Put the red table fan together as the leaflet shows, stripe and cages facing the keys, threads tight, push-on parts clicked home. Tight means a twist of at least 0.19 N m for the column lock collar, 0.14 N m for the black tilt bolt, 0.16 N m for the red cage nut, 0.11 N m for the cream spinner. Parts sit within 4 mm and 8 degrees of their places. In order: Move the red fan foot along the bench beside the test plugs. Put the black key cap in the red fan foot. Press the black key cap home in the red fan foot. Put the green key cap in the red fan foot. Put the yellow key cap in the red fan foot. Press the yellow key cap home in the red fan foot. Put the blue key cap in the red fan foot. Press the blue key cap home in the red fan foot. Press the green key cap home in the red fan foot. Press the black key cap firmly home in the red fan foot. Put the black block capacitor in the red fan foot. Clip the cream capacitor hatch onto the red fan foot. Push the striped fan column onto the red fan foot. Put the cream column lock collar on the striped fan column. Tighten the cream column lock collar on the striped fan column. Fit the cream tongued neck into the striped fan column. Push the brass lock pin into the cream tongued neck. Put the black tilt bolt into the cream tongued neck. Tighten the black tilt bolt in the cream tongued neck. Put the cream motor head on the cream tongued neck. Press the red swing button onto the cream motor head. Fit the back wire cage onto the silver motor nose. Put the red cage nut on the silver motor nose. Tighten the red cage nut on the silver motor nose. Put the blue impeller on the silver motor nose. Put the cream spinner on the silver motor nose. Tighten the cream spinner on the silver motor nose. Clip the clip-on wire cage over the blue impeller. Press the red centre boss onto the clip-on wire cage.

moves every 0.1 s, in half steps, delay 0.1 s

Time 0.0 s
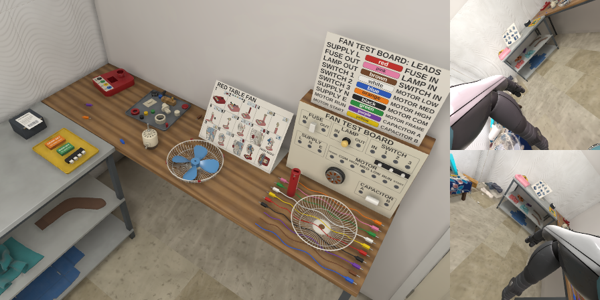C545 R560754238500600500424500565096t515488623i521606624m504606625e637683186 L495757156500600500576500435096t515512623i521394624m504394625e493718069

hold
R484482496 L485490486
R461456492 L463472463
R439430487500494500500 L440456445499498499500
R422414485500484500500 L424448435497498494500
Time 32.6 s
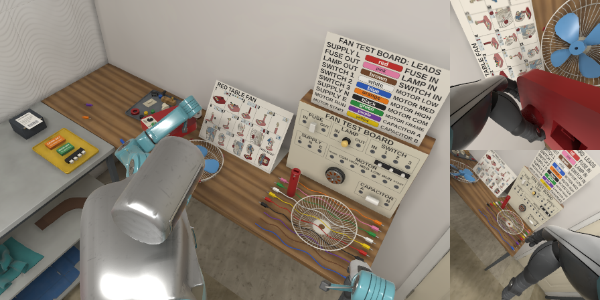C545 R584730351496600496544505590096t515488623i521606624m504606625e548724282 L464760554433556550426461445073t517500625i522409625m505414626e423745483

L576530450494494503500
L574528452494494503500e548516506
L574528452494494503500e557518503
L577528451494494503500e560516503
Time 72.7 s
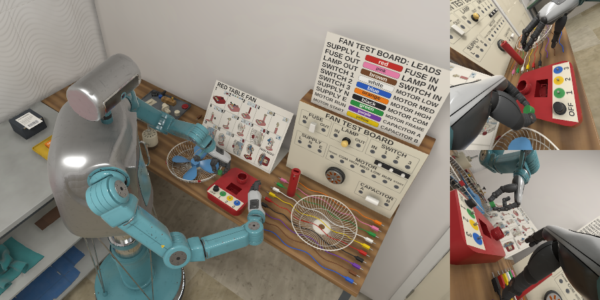C545 R541799475530570564489435576096t515488623i521606624m504606625e466775403 L503799507494600498400494501008t515470624i515439625m507455563e437775560

L510508439502518491500
L509512446502516491500
L507516454501514493500
L504518463
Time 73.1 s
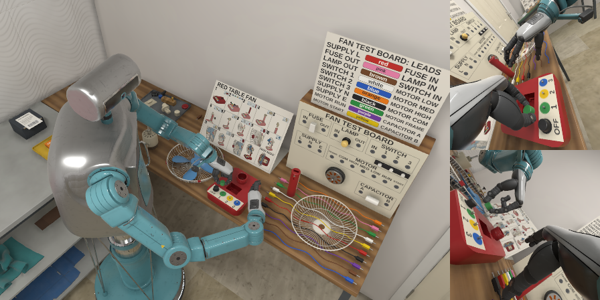C545 R541799475530570564489435576096t515488623i521606624m504606625e466775403 L505801495499600500401499513008t515470624i515439625m507455563e440776554

L502514477500504497500
L501508487
hold
hold
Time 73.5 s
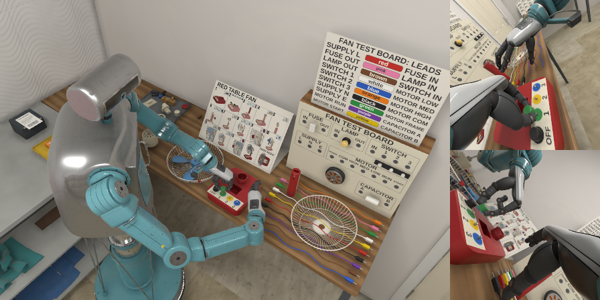C545 R541799475530570564489435576096t515488623i521606624m504606625e466775403 L506804491500600500401500515008t515470624i515439625m507455563e440777551

L500502500
hold
L500500500
hold
L500502500
L500514500
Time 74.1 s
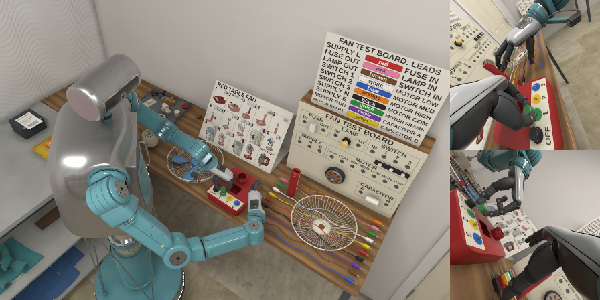C545 R541799475530570564489435576096t515488623i521606624m504606625e466775403 L506804491500600500401500515008t515470624i515439625m507455563e440777551

L499528499500500503500
L499528499
L501522499
L500512500
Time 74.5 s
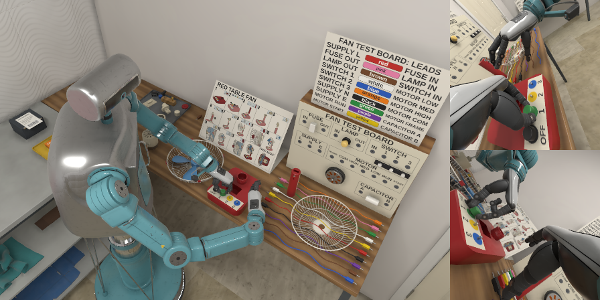C545 R541799475530570564489435576096t515488623i521606624m504606625e466775403 L506809491499600500401499515008t515470624i515439625m507455563e438778551

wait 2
Lt501491498i501508498
Lt500497499i500503499
Lt500501500i500499500
Lt500501500i500499500
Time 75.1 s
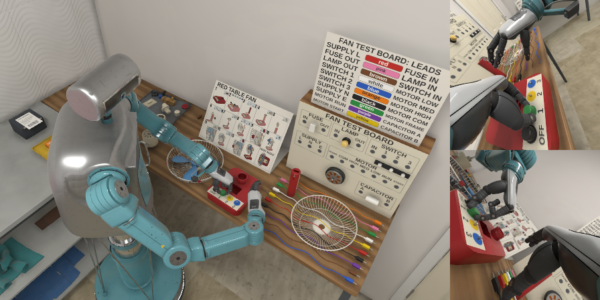C545 R541799475530570564489435576096t515488623i521606624m504606625e466775403 L506809491499600500401499515009t515471624i515438625m507455563e438778551

Lt500502500i500498500
Lt500502500i500497500
Lt500506500i500492500m500500502
Li500491500m500499504
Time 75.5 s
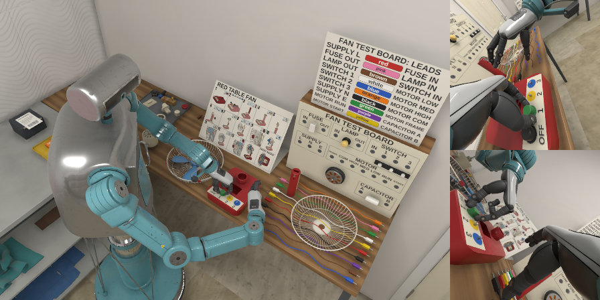C545 R541799475530570564489435576096t515488623i521606624m504606625e466775403 L506810491499600500401499515014t515474624i516436625m507455564e438778551

Lt500503500i499490500m500501506
Li499492501m499500506
Lm499501505
Lm500500502
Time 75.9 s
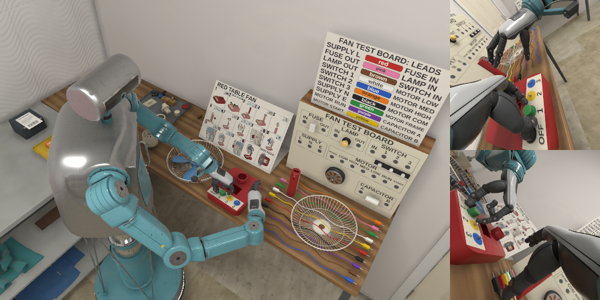C545 R541799475530570564489435576096t515488623i521606624m504606625e466775403 L505809491499600500401499515020t515477624i515428625m506456571e438778551

Lm500500502
Lm500500502
hold
L503500500i500498501
L506484500500500497500m500501501
L511468500498500493500
L518470498498500485500i500503499
